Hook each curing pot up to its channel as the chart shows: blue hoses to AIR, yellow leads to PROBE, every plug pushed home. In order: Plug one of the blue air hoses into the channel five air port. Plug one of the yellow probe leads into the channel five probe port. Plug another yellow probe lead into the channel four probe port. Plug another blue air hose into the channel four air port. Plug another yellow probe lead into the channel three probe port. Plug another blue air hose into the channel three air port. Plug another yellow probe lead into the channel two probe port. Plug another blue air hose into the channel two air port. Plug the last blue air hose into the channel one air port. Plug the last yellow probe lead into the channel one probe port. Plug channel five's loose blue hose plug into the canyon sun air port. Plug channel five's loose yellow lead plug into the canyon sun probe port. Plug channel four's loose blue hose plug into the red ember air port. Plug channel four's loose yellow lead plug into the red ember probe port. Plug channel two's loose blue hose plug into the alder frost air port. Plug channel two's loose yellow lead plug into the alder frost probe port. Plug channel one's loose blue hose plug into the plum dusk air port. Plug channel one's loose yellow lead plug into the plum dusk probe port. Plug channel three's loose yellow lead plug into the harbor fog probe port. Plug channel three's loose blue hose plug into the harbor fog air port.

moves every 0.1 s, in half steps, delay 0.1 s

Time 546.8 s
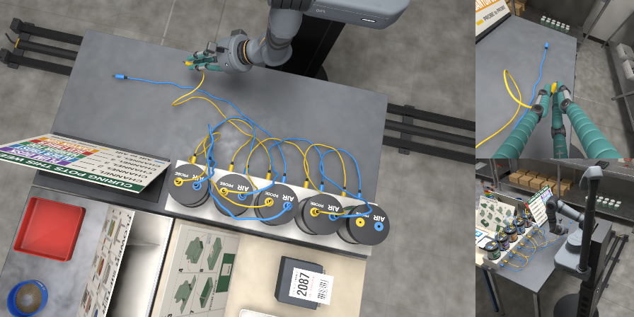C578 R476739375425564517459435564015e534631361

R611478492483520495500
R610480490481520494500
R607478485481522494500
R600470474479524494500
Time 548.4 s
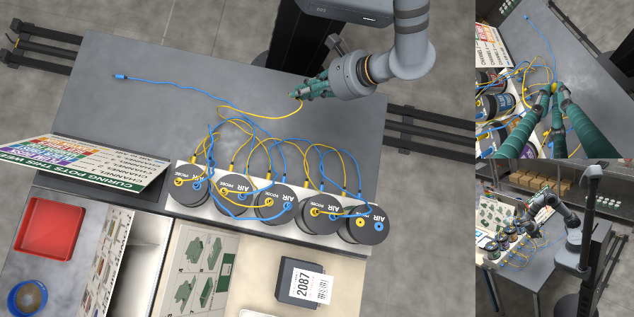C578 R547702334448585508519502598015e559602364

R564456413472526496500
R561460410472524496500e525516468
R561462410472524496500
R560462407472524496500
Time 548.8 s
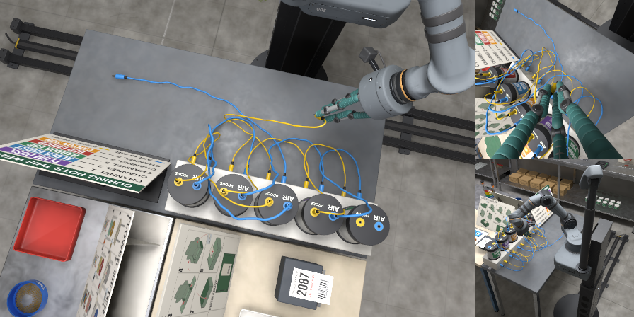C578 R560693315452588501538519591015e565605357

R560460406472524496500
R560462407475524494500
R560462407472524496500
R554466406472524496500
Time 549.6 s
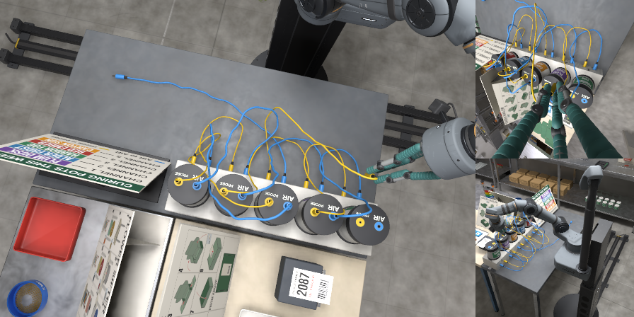C578 R582679276456589486568543559015e584616334

R521502406476518497500
R516520421480514498500
R510540440484510497500e517554464
R503556463490504499500
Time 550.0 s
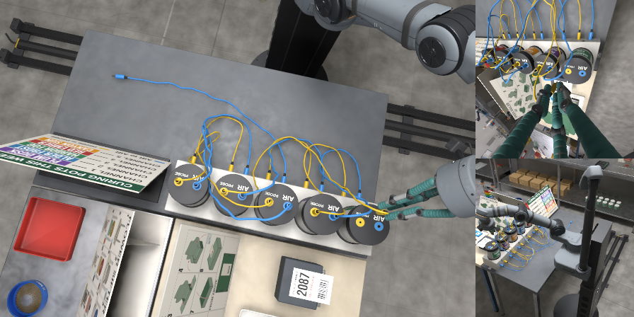C578 R586682258456587480576549543015e591626324

R495564482
R495560496
R497550503
R498534506
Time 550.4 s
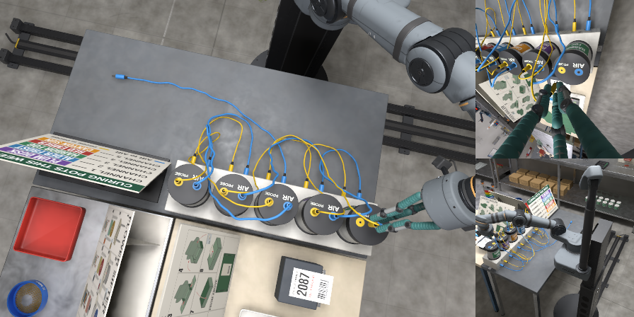C578 R585694255455587477576550541015e589633323

R497520503
R499508502
hold
hold
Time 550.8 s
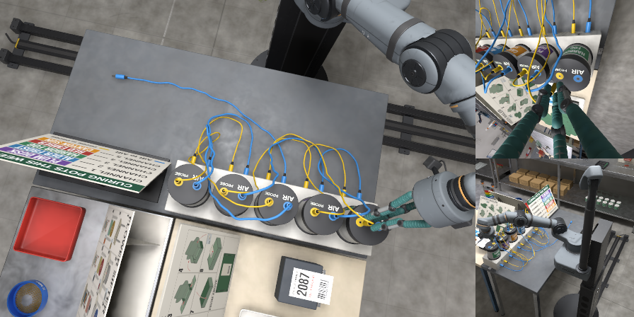C578 R585698256456587477577550541015e588633324

hold
hold
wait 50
R499512502498500501500
R499522504497500503500
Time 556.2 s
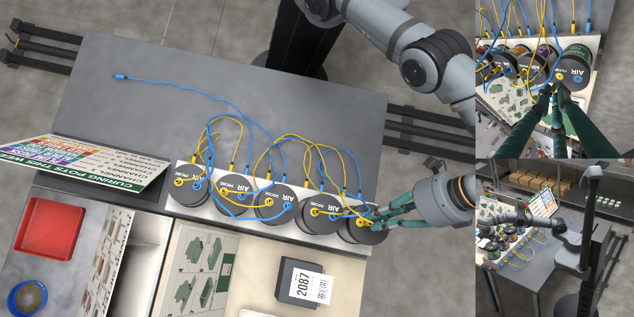C578 R585699256456586477576550541015e588634324

R499522504
R499514502
R500508500
R500508500
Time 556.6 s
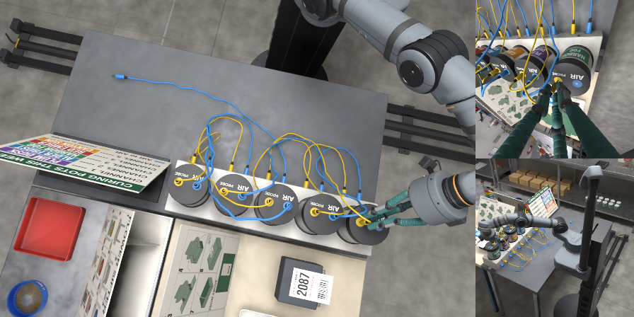C578 R585702256454586476576551540015e588636324

R500508500
R500508500
R498508499
R498508499
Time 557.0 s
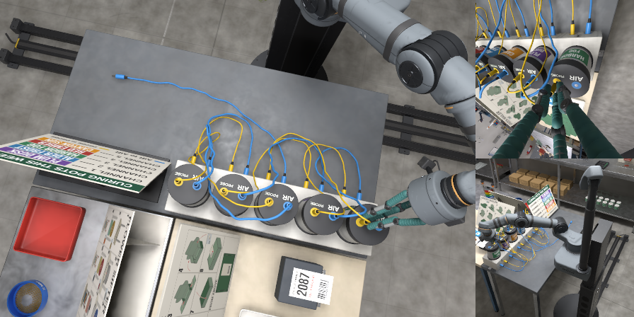C578 R585703256455586476576551540015e588636324

hold
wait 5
R496506499
R496514501
R496522501
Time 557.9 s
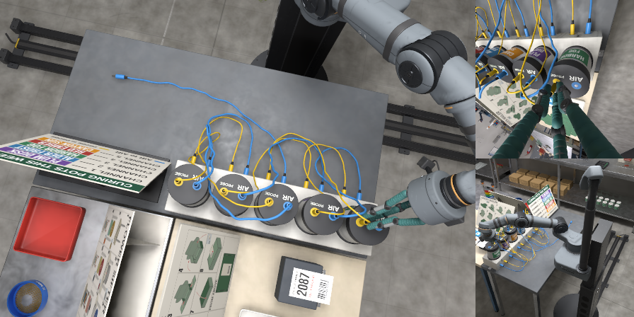C578 R585704256455586476576551540015e588637325

R496520501
R496520501
R496522501
hold
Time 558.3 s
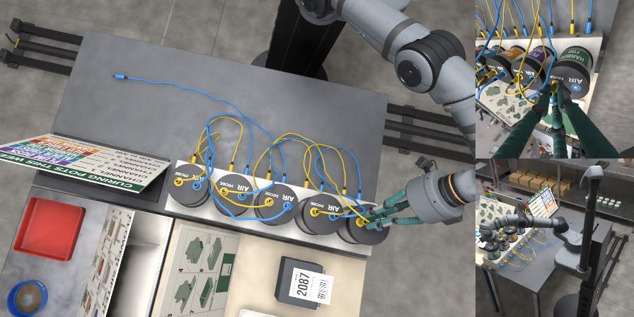C578 R585706257454585475575552540015e588638325

R493516502
R495518503502502499500
R495520503
R495522503
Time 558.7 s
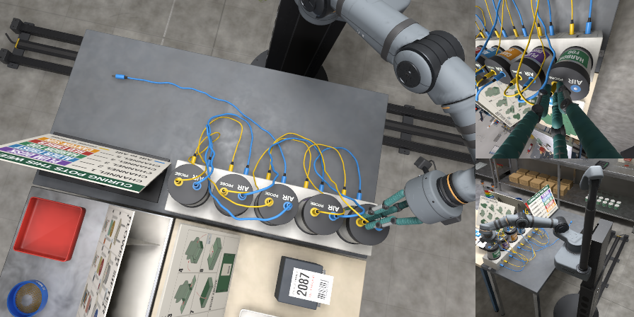C578 R585706257454585474575552539015e588638325

hold
R493524502
hold
hold
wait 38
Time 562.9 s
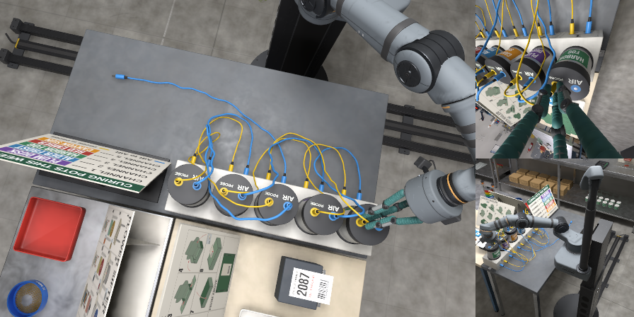C578 R585706257454585474575553539015e588638325

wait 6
R498514501
R498506499505502497512
R498502499
R498496499502500499512
R505490504
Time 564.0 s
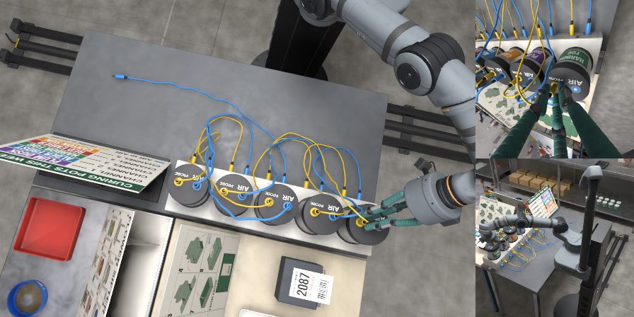C578 R584706256454586476576551540027e588637324

R511486505500500500500
R520474510
R527458515
R529446521502498501500
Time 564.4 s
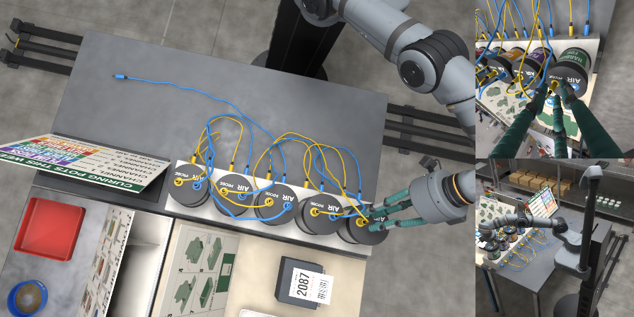C578 R588702258455586476576551540030e590634326

R525442529504496501496
R502454534510492503500
R476470539516488503500
R445490544522482505500
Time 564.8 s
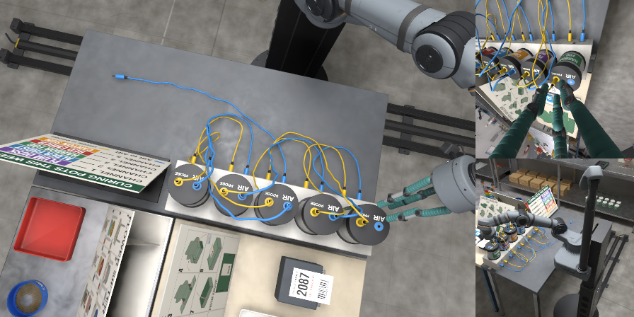C578 R590691264455586478573550546026e589625330

R425502548525478506500
R417510552528476504500
R415510551528474504500e436478524
R415510551528474504500
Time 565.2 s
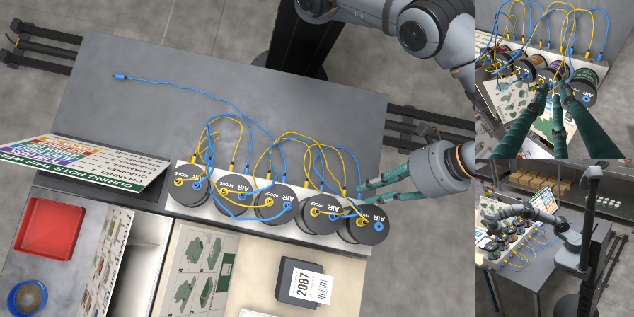C578 R575691275455588486562542566026e576619336

R415510551528476504500
R415510551527476506500
R416510549529476507500
R416510549530476505500
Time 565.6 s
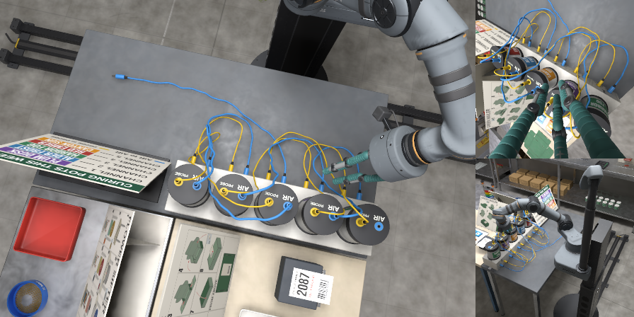C578 R556693286453588494545529584026e564614342

R414510549528476504500
R413510551527476506500
R415510551527476506500e458494521
R416510549528474504500
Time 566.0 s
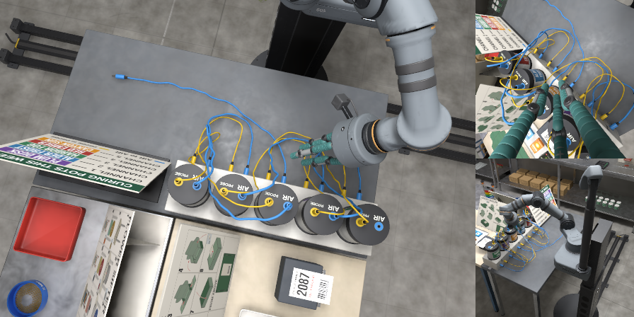C578 R538696297450587504527512595026e555611346

R414508549528474504500
R414508549527476506500
R416510549527476506500
R416508549527474506500
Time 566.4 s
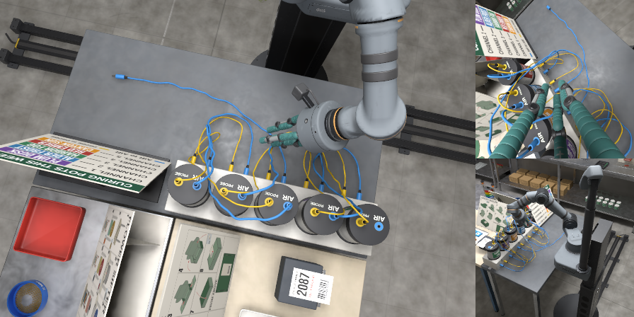C578 R519698308445583511508492599026e546609351

R414508549525474506500
R415514551525476506500
R415520551527476506500
R417528552527476506500e466516508
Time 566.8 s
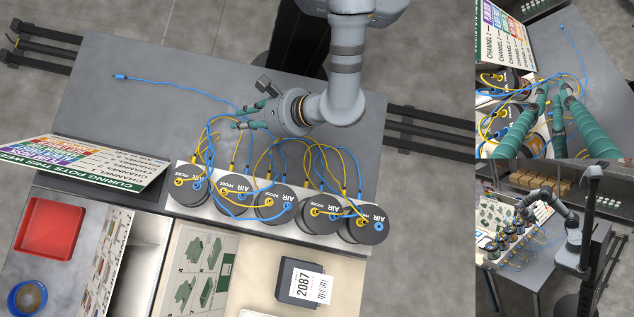C578 R501700319440578516490473596026e539608354

R419536553528476504500
R418540554528474504500
R419542553525474506500
R422544551525474506500
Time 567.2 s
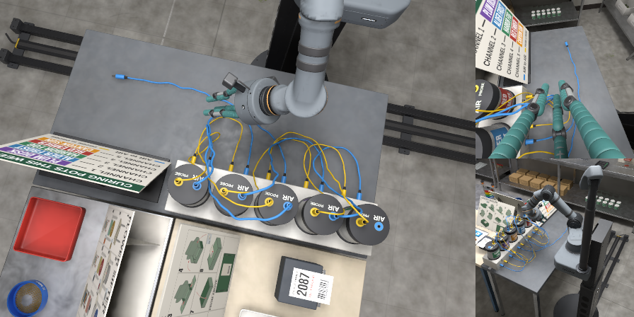C578 R483708330433572519474453584026e531612355

R421546553525474506500
R421546553525474506500
R419544553526474504500
R419544553526476504500e450544508
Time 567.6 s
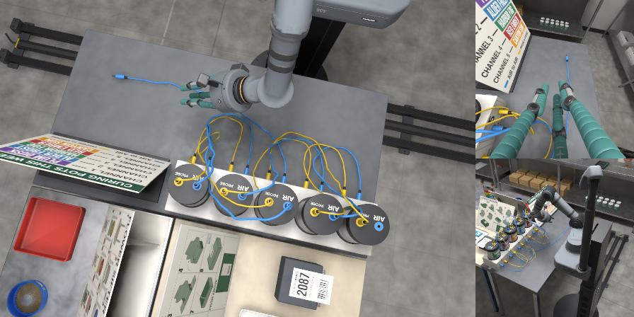C578 R465718342427565520461437567026e522619355

R419544553525474506500e448548511
R420544551525474506500e447550517
R422544551525474506500
R420544551524474505500
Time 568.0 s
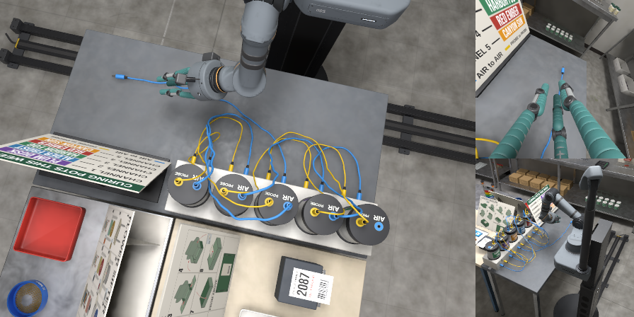C578 R448728353421559518453424544026e510630358

R420546551524474505500
R420546551525474506500
R423546547523474507500
R434548538517478505500
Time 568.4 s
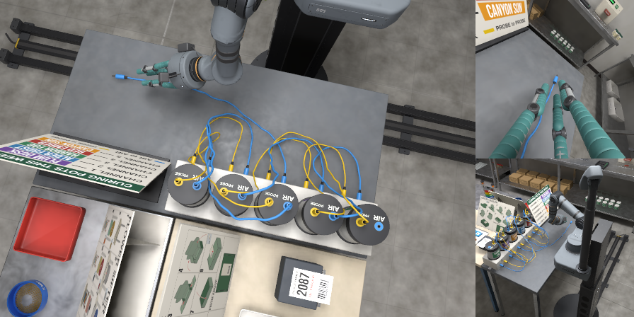C578 R431738365417553514450416519026e496643364

R445552529513484504500
R459550517508490502500
R473546506504494501500
R487534502
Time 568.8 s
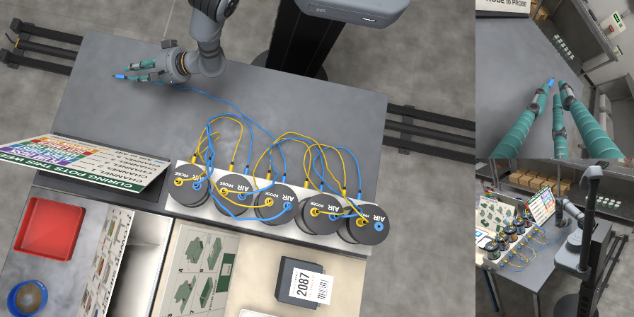C578 R420749371414550510450414506026e488655369

R494520498
R496508499
hold
hold
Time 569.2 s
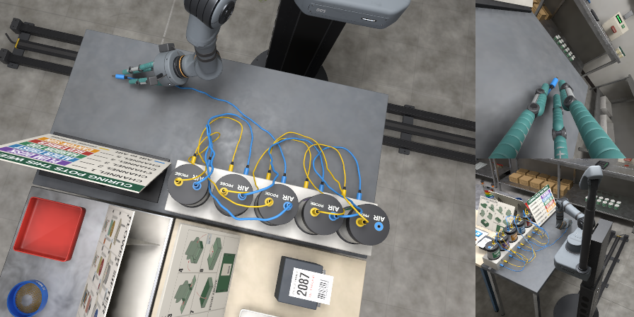C578 R419753371414550510450414505026e487658369

hold
hold
R496502501
R491502501
R489502503
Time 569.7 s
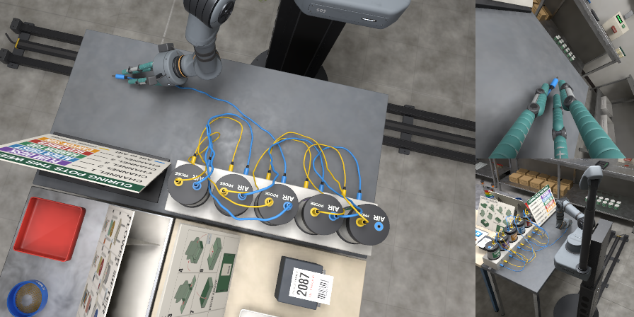C578 R418754371414550510450414505026e486658370

R489502503
R489502503499500502500
R489502503
R489502503
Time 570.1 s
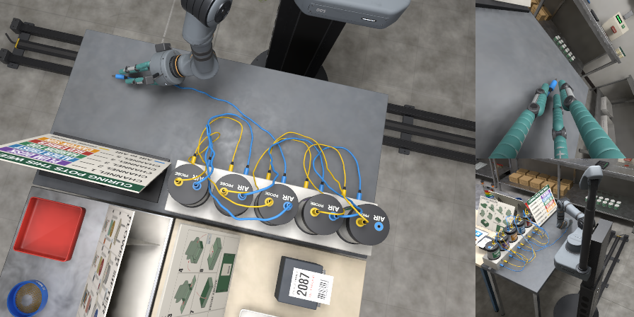C578 R415754371414550510451413506026e485659371

R489502503
R489502501
R489500501
R489502501
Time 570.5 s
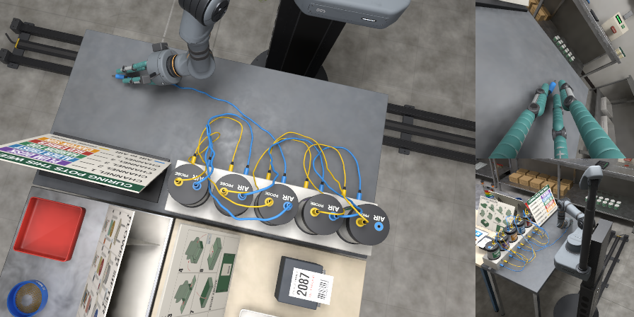C578 R413754372414550510451413506026e483660372

R493504502
R496508501
R498510499
R498510499
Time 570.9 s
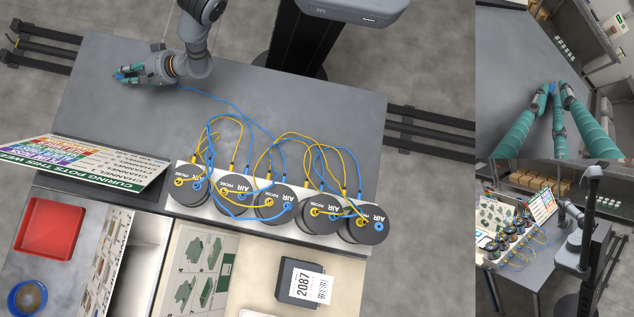C578 R411756372414550510451413506026e483661373

R498508501
R498508501
R498510501
R498510499
